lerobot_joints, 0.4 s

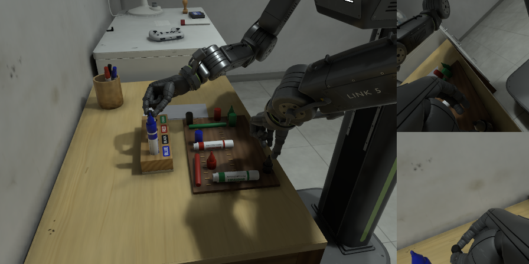R joints 24 9 -50 91 -19 -45 118, 572 67 868, 44 75 -50, 86 -50 1, 1, tips 13 30 104, 13 51 105, 5 38 53, -9 36 47, -18 35 43. L joints 82 70 -123 122 98 -30 -56, 324 197 821, 0 0 -100, -1 100 0, 31, tips 13 -18 104, 20 -61 106, 6 -61 105, -8 -34 56, -18 -32 50. Torso joints 737. Base. Camera 555 682 1195, -13 -83 -54, -99 16 -1
{"right_j1.pos": 23.7, "right_j2.pos": 9.5, "right_j3.pos": -49.9, "right_j4.pos": 91.3, "right_j5.pos": -18.8, "right_j6.pos": -44.9, "right_j7.pos": 117.6, "right_grip.pos": 2, "right_thumb_x.pos": 13.0, "right_thumb_y.pos": 30.2, "right_thumb_z.pos": 104.4, "right_index_x.pos": 13.1, "right_index_y.pos": 50.6, "right_index_z.pos": 104.9, "right_middle_x.pos": 5.5, "right_middle_y.pos": 37.9, "right_middle_z.pos": 52.7, "right_ring_x.pos": -8.7, "right_ring_y.pos": 36.2, "right_ring_z.pos": 47.3, "right_little_x.pos": -18.1, "right_little_y.pos": 34.7, "right_little_z.pos": 42.9, "left_j1.pos": 81.6, "left_j2.pos": 70.3, "left_j3.pos": -122.7, "left_j4.pos": 122.3, "left_j5.pos": 98.2, "left_j6.pos": -29.7, "left_j7.pos": -55.6, "left_grip.pos": 38, "left_thumb_x.pos": 12.6, "left_thumb_y.pos": -17.9, "left_thumb_z.pos": 104.5, "left_index_x.pos": 20.2, "left_index_y.pos": -61.5, "left_index_z.pos": 105.6, "left_middle_x.pos": 5.7, "left_middle_y.pos": -60.9, "left_middle_z.pos": 105.4, "left_ring_x.pos": -7.9, "left_ring_y.pos": -33.5, "left_ring_z.pos": 55.5, "left_little_x.pos": -17.6, "left_little_y.pos": -32.4, "left_little_z.pos": 49.9, "t1.pos": 737.0, "forward.pos": 0.0, "left.pos": 0.0, "turn_left.pos": 0.0}

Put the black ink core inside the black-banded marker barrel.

{"right_j1.pos": 23.7, "right_j2.pos": 9.5, "right_j3.pos": -49.9, "right_j4.pos": 91.3, "right_j5.pos": -18.8, "right_j6.pos": -44.9, "right_j7.pos": 117.5, "right_grip.pos": 3, "right_thumb_x.pos": 12.9, "right_thumb_y.pos": 29.1, "right_thumb_z.pos": 104.4, "right_index_x.pos": 13.1, "right_index_y.pos": 51.8, "right_index_z.pos": 105.0, "right_middle_x.pos": 5.4, "right_middle_y.pos": 37.4, "right_middle_z.pos": 53.4, "right_ring_x.pos": -8.8, "right_ring_y.pos": 36.5, "right_ring_z.pos": 47.2, "right_little_x.pos": -17.6, "right_little_y.pos": 34.2, "right_little_z.pos": 43.7, "left_j1.pos": 81.6, "left_j2.pos": 70.2, "left_j3.pos": -122.7, "left_j4.pos": 122.2, "left_j5.pos": 98.3, "left_j6.pos": -29.8, "left_j7.pos": -55.7, "left_grip.pos": 38, "left_thumb_x.pos": 12.1, "left_thumb_y.pos": -18.0, "left_thumb_z.pos": 104.5, "left_index_x.pos": 20.2, "left_index_y.pos": -61.8, "left_index_z.pos": 105.6, "left_middle_x.pos": 5.6, "left_middle_y.pos": -61.1, "left_middle_z.pos": 105.5, "left_ring_x.pos": -8.0, "left_ring_y.pos": -33.5, "left_ring_z.pos": 55.6, "left_little_x.pos": -17.4, "left_little_y.pos": -32.4, "left_little_z.pos": 50.0, "t1.pos": 737.0, "forward.pos": 0.0, "left.pos": 0.0, "turn_left.pos": 0.0}
